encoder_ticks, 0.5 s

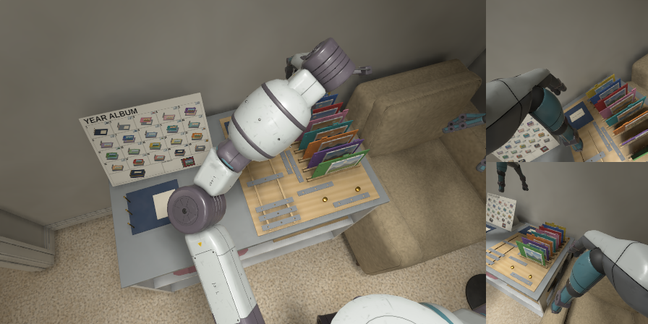R joints 65 79 16 102 109 -91 16, 593 -512 308, -5 43 -90, 97 22 5, 119, tips 21 -14 152, 30 130 154, 6 130 155. L joints 142 15 -61 79 63 -107 55, 829 -48 409, 0 0 -100, -100 0 0, 119, tips 21 14 152, 30 -130 154, 6 -130 154. Torso joints 239. Base. Camera 320 239 1080, 43 -9 -90, -22 -98 0
2782,2952,2227,3207,3284,1014,2229,119,21,-14,152,30,130,154,6,130,155,3669,2216,1354,2947,2765,836,2669,119,21,14,152,30,-130,154,6,-130,154,239,0,0,2048

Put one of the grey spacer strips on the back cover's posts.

2936,2949,2023,3183,3327,1086,2248,119,21,-14,152,30,130,154,6,130,155,3671,2215,1355,2946,2765,835,2669,119,21,14,152,30,-130,154,6,-130,154,238,0,0,2048
